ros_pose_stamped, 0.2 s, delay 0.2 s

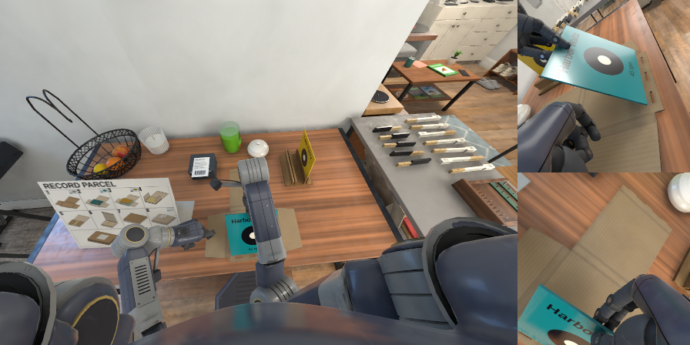R 324 -1 162, -56 0 -83, 83 0 -56, 0, tips 15 40 124, 24 53 126, 6 54 125, -10 43 56, -22 42 51. L 274 187 77, 3 -9 -100, -34 94 -9, 27, tips 16 -18 106, 16 -76 108, 6 -43 74, -10 -40 66, -22 -39 60. Base. Camera 103 -6 744, 57 -5 -82, -9 -100 0
right_pose: {position: {x: 0.3235, y: -0.0008, z: 0.1619}, orientation: {x: -0.677, y: -0.674, z: 0.209, w: 0.208}}
right_gripper: {position: 0.0000}
right_thumb: {thumb_x: 0.0153, thumb_y: 0.0403, thumb_z: 0.1239}
right_index: {index_x: 0.0239, index_y: 0.0533, index_z: 0.1257}
right_middle: {middle_x: 0.0055, middle_y: 0.0537, middle_z: 0.1247}
right_ring: {ring_x: -0.0103, ring_y: 0.0429, ring_z: 0.0558}
right_little: {little_x: -0.0222, little_y: 0.0415, little_z: 0.0507}
left_pose: {position: {x: 0.2739, y: 0.1874, z: 0.0773}, orientation: {x: -0.174, y: 0.984, z: -0.045, w: 0.007}}
left_gripper: {position: 0.0269}
left_thumb: {thumb_x: 0.0158, thumb_y: -0.0176, thumb_z: 0.1063}
left_index: {index_x: 0.0163, index_y: -0.0759, index_z: 0.1078}
left_middle: {middle_x: 0.0061, middle_y: -0.0432, middle_z: 0.0743}
left_ring: {ring_x: -0.0099, ring_y: -0.0403, ring_z: 0.0659}
left_little: {little_x: -0.0216, little_y: -0.0390, little_z: 0.0595}
base: {forward: 0.0000, left: 0.0000, turn_left: 0.000}

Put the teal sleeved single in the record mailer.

right_pose: {position: {x: 0.3338, y: 0.0000, z: 0.1458}, orientation: {x: -0.670, y: -0.660, z: 0.238, w: 0.242}}
right_gripper: {position: 0.0006}
right_thumb: {thumb_x: 0.0181, thumb_y: 0.0592, thumb_z: 0.1160}
right_index: {index_x: 0.0212, index_y: 0.0424, index_z: 0.1214}
right_middle: {middle_x: 0.0055, middle_y: 0.0449, middle_z: 0.1201}
right_ring: {ring_x: -0.0106, ring_y: 0.0425, ring_z: 0.0556}
right_little: {little_x: -0.0218, little_y: 0.0415, little_z: 0.0506}
left_pose: {position: {x: 0.2735, y: 0.1873, z: 0.0773}, orientation: {x: -0.174, y: 0.984, z: -0.045, w: 0.007}}
left_gripper: {position: 0.0271}
left_thumb: {thumb_x: 0.0156, thumb_y: -0.0177, thumb_z: 0.1062}
left_index: {index_x: 0.0156, index_y: -0.0766, index_z: 0.1070}
left_middle: {middle_x: 0.0061, middle_y: -0.0433, middle_z: 0.0741}
left_ring: {ring_x: -0.0100, ring_y: -0.0405, ring_z: 0.0652}
left_little: {little_x: -0.0213, little_y: -0.0390, little_z: 0.0596}
base: {forward: -0.0002, left: 0.0002, turn_left: 0.000}
